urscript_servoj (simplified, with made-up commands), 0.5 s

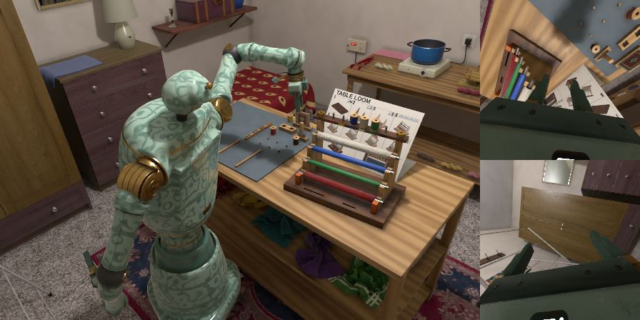R joints 2 35 -107 49 -83 107 -146, -229 -271 667, -80 45 41, -14 52 -85, 110. L joints 44 120 -22 115 147 -100 51, 362 488 1064, 13 1 -99, -14 99 -1, 42. Torso joints 229. Base. Camera 798 -875 1767, -40 73 -56, 90 44 -7
right: servoj([0.0434, 0.6124, -1.8594, 0.8545, -1.4514, 1.8601, -2.5535])
right: rq_move(0)
left: servoj([0.7683, 2.0993, -0.3774, 2.0064, 2.5704, -1.7456, 0.8828])
left: rq_move(158)
set_torso([0.229])
set_base([0.000, 0.000, 0.0000])

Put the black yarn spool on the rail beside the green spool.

right: servoj([0.0436, 0.6117, -1.8598, 0.8529, -1.4514, 1.8621, -2.5549])
left: servoj([1.3956, 2.2243, -1.1482, 2.1898, 2.2137, -1.3819, 0.4196])
set_base([0.000, 0.000, -0.0004])
